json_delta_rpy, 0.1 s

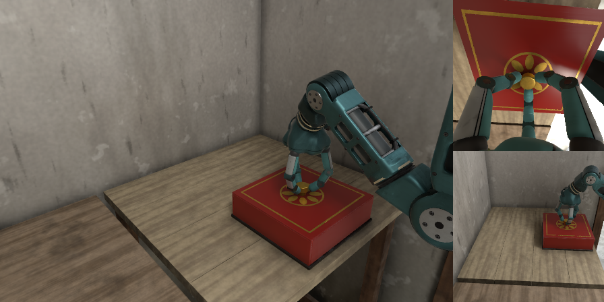R 349 89 98, 1 0 -100, -100 3 -1, 28, tips 0 -23 152, 19 11 152, -19 11 152. Base. Camera -234 417 489, 88 -23 -42, -27 -96 -3

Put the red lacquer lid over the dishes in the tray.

{"arm": {"position": {"x": 0.1, "y": 0.1, "z": 7.7}, "grip": 0.31, "thumb": {"thumb_x": 0.0, "thumb_y": -6.6, "thumb_z": 0.0}, "index": {"index_x": 5.4, "index_y": 3.2, "index_z": 0.0}, "middle": {"middle_x": -5.3, "middle_y": 3.2, "middle_z": 0.0}}}
